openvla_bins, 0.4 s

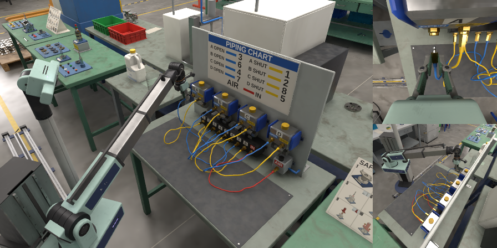R -2 -169 1697, 24 65 72, 65 44 -62, 15. Base. Camera 1125, -4 -79 -61

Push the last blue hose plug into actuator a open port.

131 127 130 128 128 128 0 128 128 128
